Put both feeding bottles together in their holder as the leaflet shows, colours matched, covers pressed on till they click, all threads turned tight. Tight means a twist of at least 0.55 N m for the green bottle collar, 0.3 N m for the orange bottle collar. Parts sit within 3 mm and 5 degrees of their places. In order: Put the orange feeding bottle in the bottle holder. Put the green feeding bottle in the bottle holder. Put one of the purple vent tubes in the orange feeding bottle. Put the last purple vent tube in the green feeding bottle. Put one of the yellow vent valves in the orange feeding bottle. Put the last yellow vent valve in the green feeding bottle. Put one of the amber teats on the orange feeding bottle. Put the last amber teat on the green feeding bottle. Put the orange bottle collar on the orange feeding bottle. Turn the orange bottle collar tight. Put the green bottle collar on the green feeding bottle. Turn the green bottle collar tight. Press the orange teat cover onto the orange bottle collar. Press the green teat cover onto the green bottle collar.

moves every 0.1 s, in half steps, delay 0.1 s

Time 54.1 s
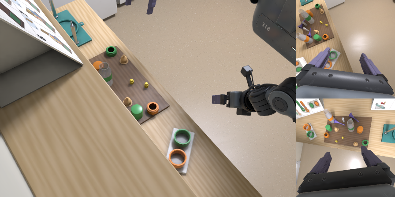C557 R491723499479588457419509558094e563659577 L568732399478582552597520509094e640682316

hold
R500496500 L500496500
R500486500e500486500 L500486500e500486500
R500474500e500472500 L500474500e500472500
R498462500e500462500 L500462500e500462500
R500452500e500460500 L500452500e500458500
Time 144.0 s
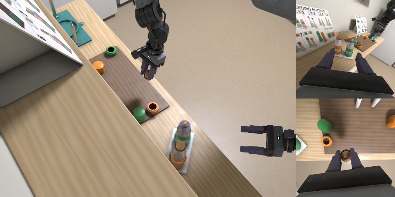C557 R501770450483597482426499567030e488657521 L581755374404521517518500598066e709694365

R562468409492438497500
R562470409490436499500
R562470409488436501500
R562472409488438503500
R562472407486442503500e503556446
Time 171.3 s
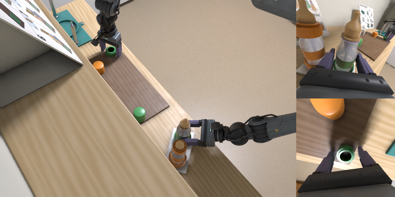C557 R458797507500600500411500546075e486657518 L532783394404524514514500599066e659720382

R500500498500500500460 L500500500500500500460
R500500500500500500460 L500500500500500500460
R500500500500500500460 L500500500500500500460
hold
R500500500500500500460
R500500500500500500460 L500500500500500500460
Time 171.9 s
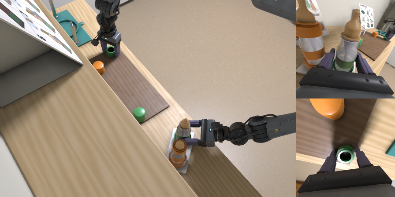C557 R458797506500600500411500546052e486657518 L532783394404524514514500599057e659720382

R500500500500500500490 L500500500500500500490
R500500500500500500490 L500500500500500500490
R500500500500500500490 L500500500500500500490
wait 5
R502484496
R509466487
R523454466500496500500
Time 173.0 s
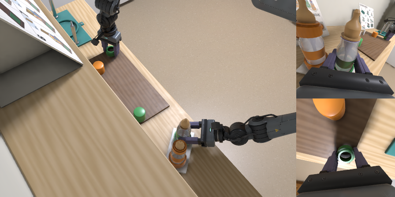C557 R458794506500600500411500546050e486656519 L532783394404524514514500599053e659720382

R537452443500492500500
R546454428500484498500
R551456422500476498500
R553458418500470500500
R555462416500468500500
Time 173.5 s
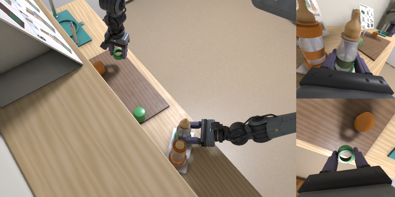C557 R470781488500600500405500532050e489650525 L532783394404524514514500599053e659720383

R555464416500468498500
R555464416500466498500
R553464416500466500500
R555466416500468500500
R555468416500468500500
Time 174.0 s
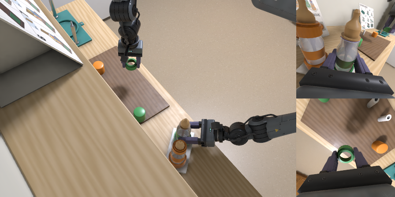C557 R485771465500600500400500500050e487651521 L532783394404524514514500599053e659720383

R555468416500466500500
R555468416500466500500
R555468416500468498500e478512422
R555468416502468498500e479510412
R555468414502466500500
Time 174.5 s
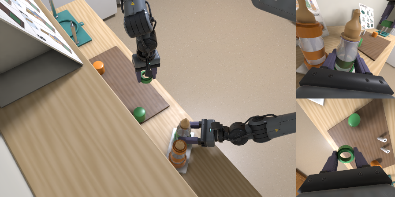C557 R500762442500600500405500469050e481655505 L532783394404524513514500599053e659720383

R557472417500466500500
R555472414500466500500
R555474414500468500500
R557474415500472500500e507498394
R559476417500478500500e514480387
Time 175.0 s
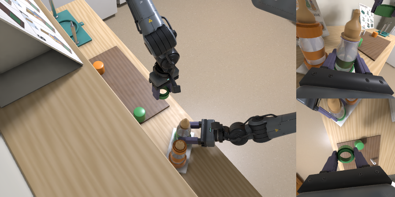C557 R516754418500600500420500441050e479658478 L532783394404524513514500599053e659719383

R555480420500484500500e519464389
R544488435500492500500e521476413
R532496457500496500500e519494443
R518500479
hold
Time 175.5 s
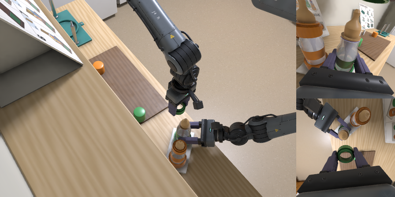C557 R528751401500600500426500432050e484653453 L532783394404524513514500599053e659720383

hold
hold
R518506481
R533514465
R535526465
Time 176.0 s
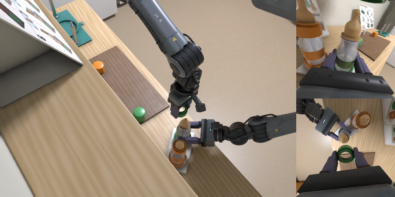C557 R531752398500600500426500432050e486654450 L532783394404524514514500599053e659719382

R524536476
R511544489
R502546496
R500540500
R500528500498498500500
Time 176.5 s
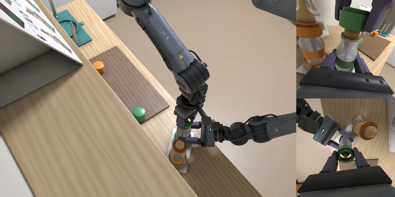C557 R535762394500600500426500432050e491660442 L532783394404524513514500599053e659719382

R500516500498484500500
R500510500500470500500
R500506500500464500500
R500504500500462500500
R500504500500462500500
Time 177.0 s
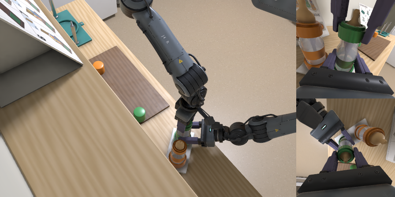C557 R535766394500600500443500418050e491662442 L532783394404524514514500599053e659720383

R500504500500464500500
R500502500500464500500
R500502502500462500500
R500504502500462500500
R500504502500462500500e503488492
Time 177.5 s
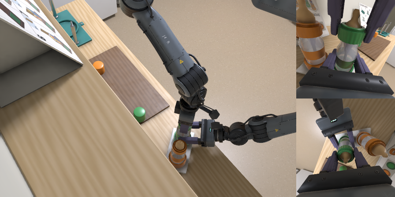C557 R535767394500600500476500403050e492661441 L532783394404524514514500599053e659719383

R498506500500462500500
R498506500500464500500
R498508500500464500500
R500506500500466500500
R500500500500478500500
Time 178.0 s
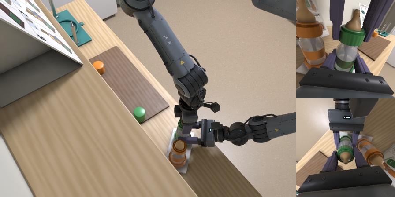C557 R535768394500600500512500401050e492658439 L532783394404524513514500599053e659719383

hold
hold
hold
R502504500
R502508500500508500500
R500506500500546500500
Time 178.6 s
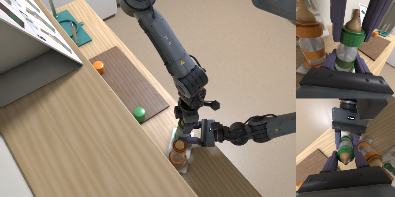C557 R535768394500600500517500402050e492658438 L532783394404524514514500599053e659719383

R500502500500586500500
R500502500500604500500
R500502500500608500500
R498502498500610500500
R498502498500610500500
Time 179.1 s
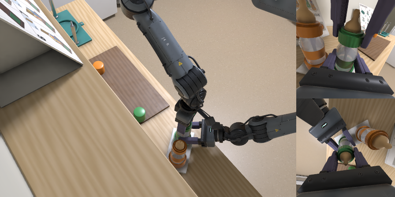C557 R535769394500600500438500422050e492663441 L532783394404524514514500599053e659719383

R498502498500608500500e501520508
R500502500500608502500
R498502500500608502500
R498502500500608500500
R498502500500608500500
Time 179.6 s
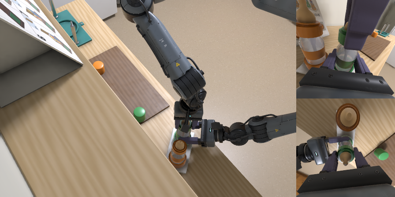C557 R535769394500600500401500514050e492669444 L532783394404524514514500599053e659719383

R498502500500608502500e504516504
R500502500500608502500
R498502500500608500500e500500500
R498502500500608500500
R500502500500608502500e500496496
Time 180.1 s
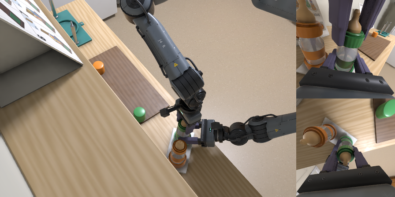C557 R535769394500600500461500592050e492673447 L532783394404524514514500599053e659719383

R500502500500608502500e500496496
R500502500500608500500e502502498
R500502500500610500500e500498498
R500502500500608500500
R500502500500608500500e502502498
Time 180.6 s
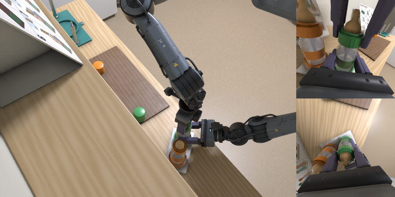C557 R535769394500600500559500581050e492673446 L532783394404524514514500599053e659719383

R500502500500608500500e500496496
R500502500500608500500
R500502500500608500500e502504500
R500502500500608500500e500498498
R500502500500602500513
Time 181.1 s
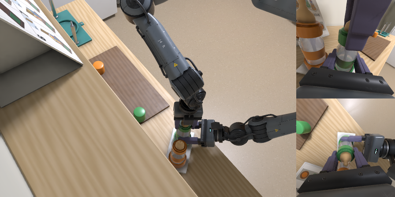C557 R535769394500600500600500491050e492673447 L532783394404524514514500599053e659719383

R500502500500562500500
R500502500500520500500
hold
R500502500500500500500
hold
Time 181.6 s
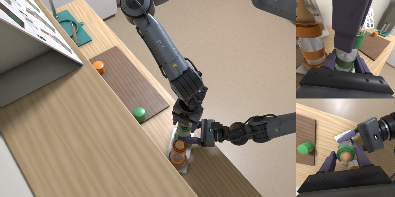C557 R535769394500600500589500454063e492675448 L532783394404524514514500599053e659720382

R502500500500492500500
R502500500500454500500
R500500500500414500500e499480488
R500500500500396500500
R498498498500392500500
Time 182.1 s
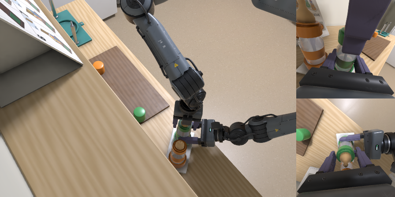C557 R535770394500600500600500496063e492673446 L532783394404524514514500599053e659720383

R500500500500392500500e499478488
R500500500500392500500
R500500500500392500500
R500500500500392500500e499476488
R500500500500392500500
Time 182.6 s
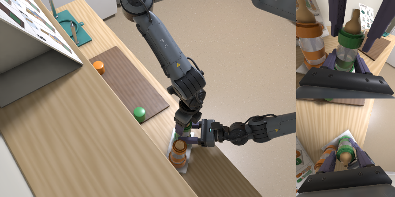C557 R535770394500600500554500584063e492667443 L532783394404524514514500599053e659719383

R500498500500392500500
R500500502500392500500
R500500500500392500500e503474484
R500500498500392500500
R500500500500394500500
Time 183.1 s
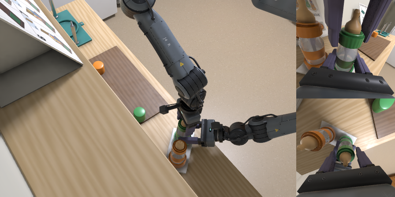C557 R535770394500600500455500589063e492661439 L532783394404524514514500599053e659720383

R500500502500394500500e505472484
R500498500500392498500
R500498498500392500500
R500500500500392500500e500494498
R500500500500392500500e498504504
